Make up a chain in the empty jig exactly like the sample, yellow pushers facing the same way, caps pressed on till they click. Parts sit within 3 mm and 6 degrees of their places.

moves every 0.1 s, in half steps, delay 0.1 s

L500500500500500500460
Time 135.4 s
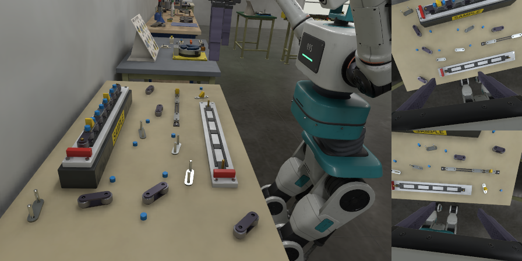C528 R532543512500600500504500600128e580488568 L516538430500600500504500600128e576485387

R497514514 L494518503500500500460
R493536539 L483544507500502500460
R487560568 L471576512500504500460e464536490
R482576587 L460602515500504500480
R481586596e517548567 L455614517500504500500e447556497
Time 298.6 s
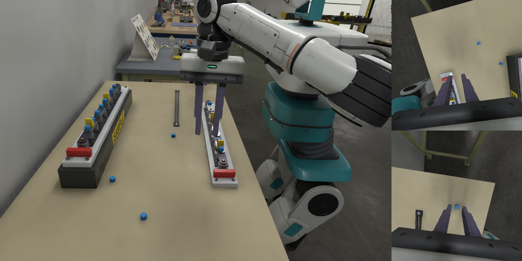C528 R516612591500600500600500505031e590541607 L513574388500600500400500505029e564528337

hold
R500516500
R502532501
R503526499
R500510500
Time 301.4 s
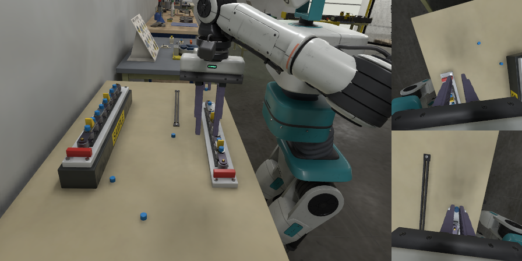C528 R521600535499600501600500505014e559526596 L513574388500600499400500505029e564528337

R511476370e407450418
R510476372e415456408
R509484387
R507498409
R503524443
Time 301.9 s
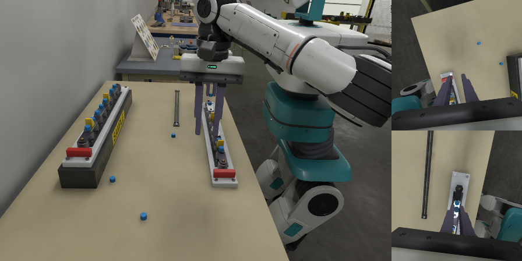C528 R524594502500600501600500505014e537516573 L513574388500600499400500505029e564528337

R500544473
R500534491
hold
hold
hold
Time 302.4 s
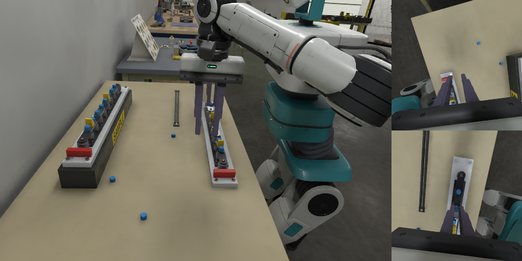C528 R524601497500600500600500505014e534519570 L513574388500600499400500505029e564528337

hold
R497502501
R496504503500502500500
R497506501
R498508499
R500510500
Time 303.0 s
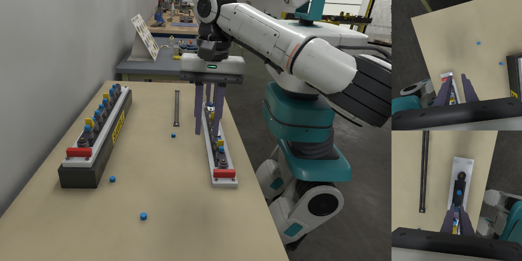C528 R523602497500600500600500504014e534519570 L513574388500600500400500505029e564528337

R500512500
R500512500
R499514502
R499518502
R499512502
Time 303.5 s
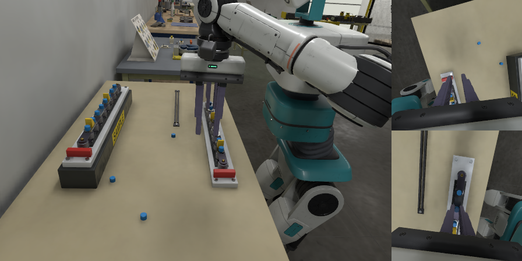C528 R524605497500600500600500504014e533521570 L513574388500600500400500505029e564528337

R497516501
R497518501
R499518502
hold
R497508501
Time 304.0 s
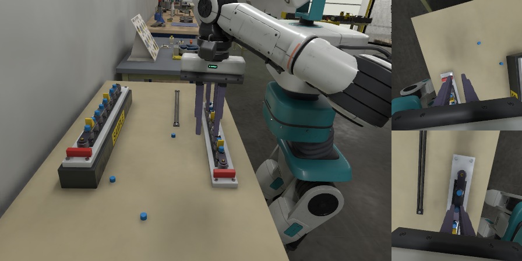C528 R524606497500600500600500504015e533521570 L513574388500600500400500505029e564528337

R497504501
R497498501
R499494502e503490499
hold
hold
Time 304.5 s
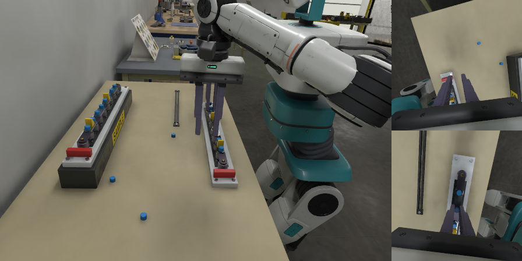C528 R524605497500600500600500504014e533520570 L513574388500600500400500505029e564528337

hold
R500500500500500500500
hold
hold
hold
R500500500
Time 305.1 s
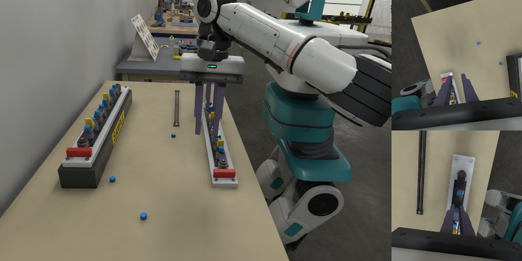C528 R524606497500600500600500504014e533520570 L513574388500600500400500505029e564528337

hold
hold
hold
R500500500500500500510
R500500500500500500508
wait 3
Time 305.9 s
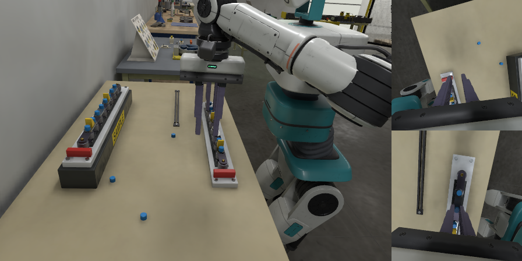C528 R524606497500600500600500504022e533520570 L513574388500600500400500505029e564528337

hold
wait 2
R498472504 L491514527500498500503
R496446512 L480528560
R493446535 L471540586500498500500
R494454560 L463548605500496500500
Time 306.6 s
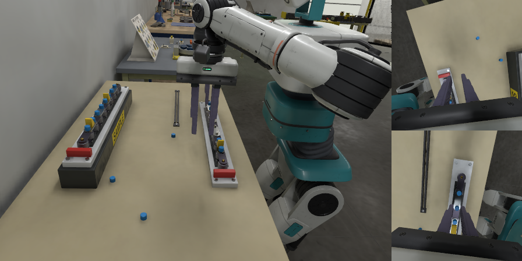C528 R523597501500600500600500504022e537517574 L509580399500600499400500503032e555525342

R490454585 L462552613500496500500e410476564
R488452602 L461554615502496501500e412482574
R487450608 L461552615504494502500e416492580
R486450610 L461552615
R486450610503500499500 L459554614502496501500
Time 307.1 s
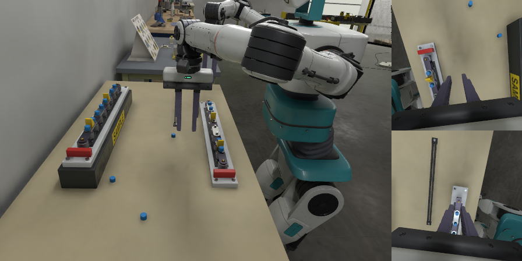C528 R520584525500600499600500504022e553519590 L500593428501600499400501499032e535521359

R486454605 L459554614502494501500
R488462584e546508524 L462550609
R492472559 L466546595503496504500
R495486531 L476544564
R499496511 L485540533
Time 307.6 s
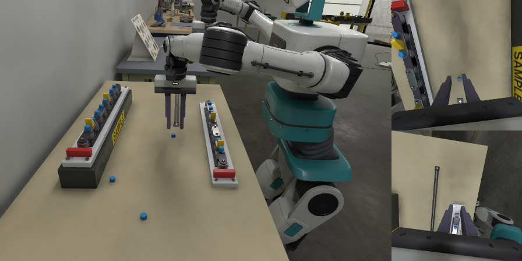C528 R518574548500600499600500504022e569523600 L490608458501600500400501495032e517528389

L494524512
L498508504
hold
hold
L499516497
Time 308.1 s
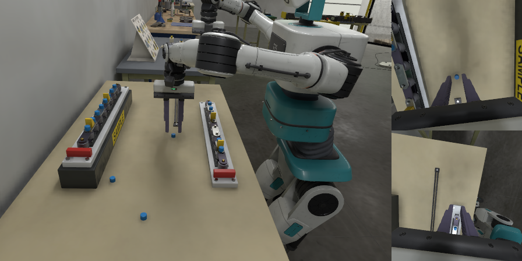C528 R518574548500600500600500504022e569523600 L490612459500600500400500495032e516530391

L499532497
L501526498
L500512500
Le500492504
hold
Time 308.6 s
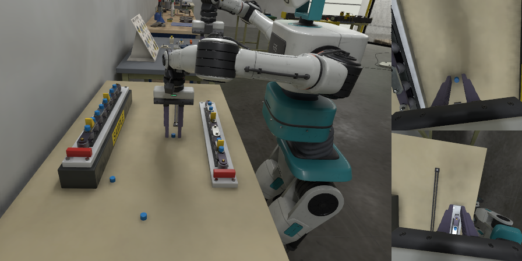C528 R518574548500600500600500504022e569523600 L490617459500600500400500495032e516532390

hold
L500500500500498500468
hold
hold
hold
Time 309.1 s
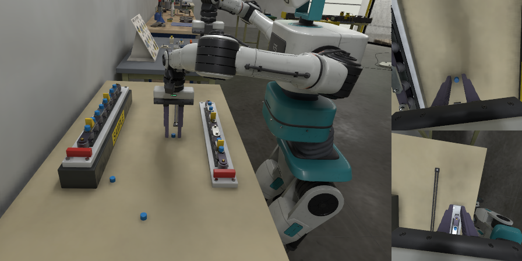C528 R518574548500600500600500504022e569523600 L489617459500600500400500494032e516531391

hold
hold
hold
hold
L506472501
L518444505
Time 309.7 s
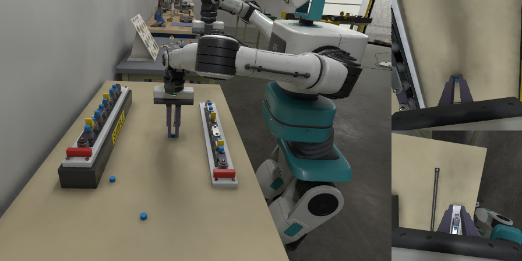C528 R518574548500600500600500504022e569523600 L490614459500600500400500495014e516530391

L548434516
L580438528
L601436535
L611436538
L604454534
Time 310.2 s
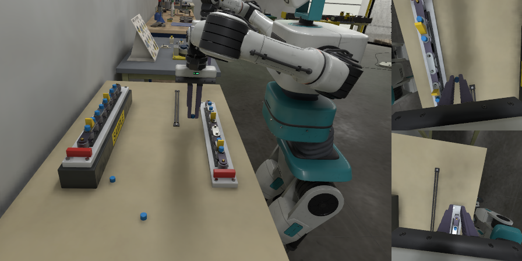C528 R518574548500600500600500504022e569523600 L512596467499600500400499495014e519518392

L587480527
L553522519e496496525
L520552508
L505540503
L502514501
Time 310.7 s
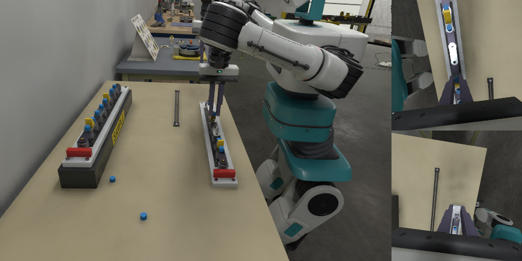C528 R518574548500600500600500504022e569523600 L525601471500600500400500494014e518517397

hold
hold
hold
L498502499500502500500
L498506499
L500510500500502500500
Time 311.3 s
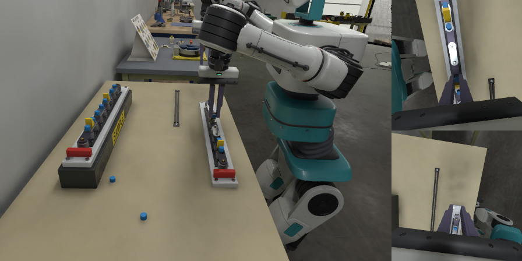C528 R518574548500600500600500504022e569523600 L525602470500600500400500495014e518518397

L500510500
L500510500
L500510500
L500510500
L500510500
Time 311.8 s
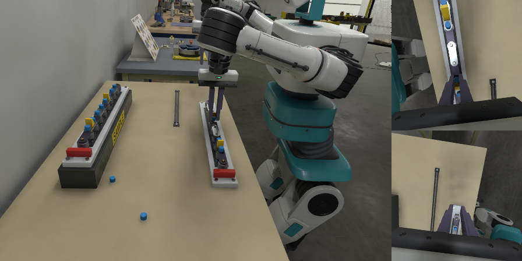C528 R518574548500600500600500504022e569523600 L525604471500600500400500496014e517519398

L500510500
L500514500
L500516500
L498518499
L498518499
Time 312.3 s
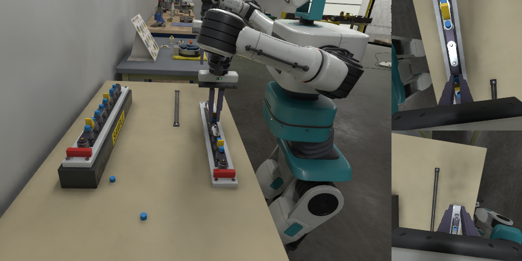C528 R518574548500600500600500504022e569523600 L525605471500600501400500496014e517520398

hold
L498510499
L498504499
L498500499
L498496499
hold
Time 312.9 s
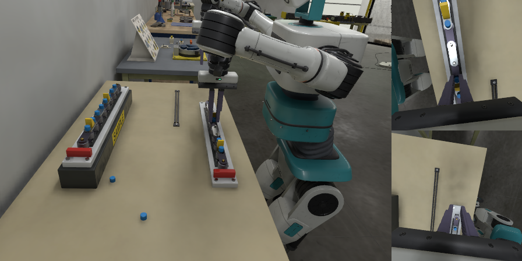C528 R518574548500600500600500504022e569523600 L525605471500600500400500496014e517520398

hold
L500500500
hold
hold
hold
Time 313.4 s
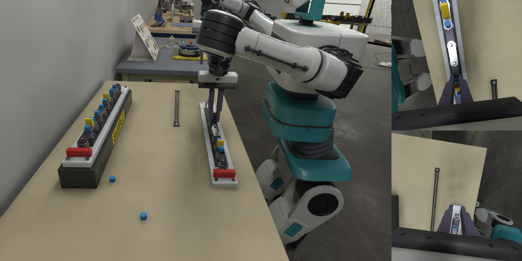C528 R518574548500600500600500504022e569523600 L525605471500600500400500496014e517520398

L500500500500500500510
L500500500500500500508
hold
hold
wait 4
L498472499
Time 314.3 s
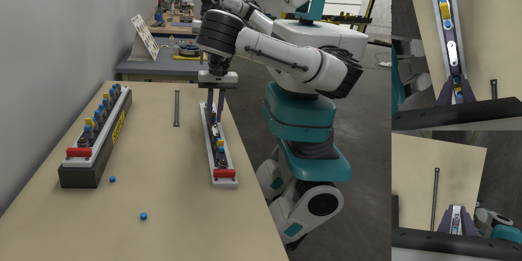C528 R518574548500600500600500504022e569523600 L525605471500600500400500496022e517520398

L494446495500498500509
L480450478500486500500
L461472457498474499500
L439494435499462497500
L423510417500452500500
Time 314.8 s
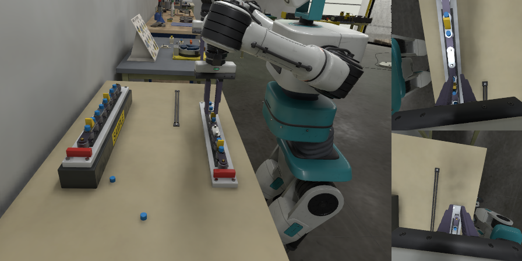C528 R518574548500600500600500504022e569523600 L520596466500600500401500486022e519516391

L418516410500448500500
L416516409500446500500
L414516410499446502500e524508449
L415516408497446501500
L416516411497446501500
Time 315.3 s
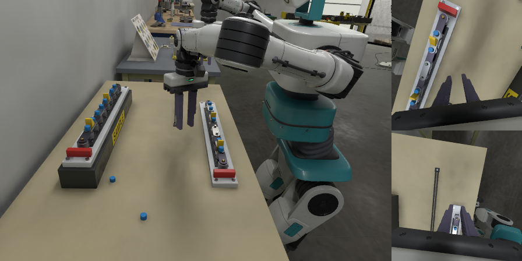C528 R518574548500600500600500504022e569523600 L495600439500600501423501436031e526521370

L416518409499448502500
L416516409499448502500
L416516411499446502500
L416516411499446502500
L416516411499448502500
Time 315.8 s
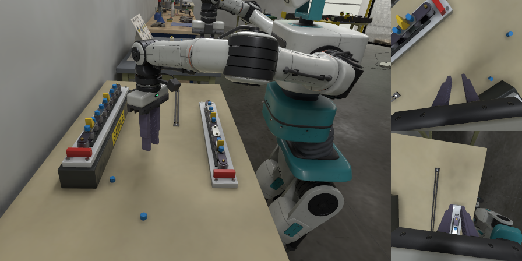C528 R518574548500600500600500504022e569523600 L471604414501600501466501406031e528527366

L421514418497452501500
L430514430497458501500
L453522455499472502500
L477530479499486502500
L490520493
